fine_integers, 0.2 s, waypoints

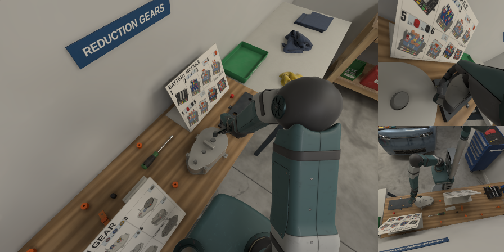R 450 353 77, 1 1 -100, 76 65 2, 0, tips 17 35 106, 19 55 108, 7 44 65. Base. Head 38 59. Camera -7 215 841, 40 32 -86, 62 -79 0
44991,35343,7730,13142,28453,308,10,1740,3456,10613,1878,5488,10826,659,4444,6507,0,0,0,6666,10305

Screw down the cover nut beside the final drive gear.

44995,35336,7670,13132,28459,313,418,1641,3257,10608,2085,5946,10820,659,4447,6723,7,0,-2,6660,10304
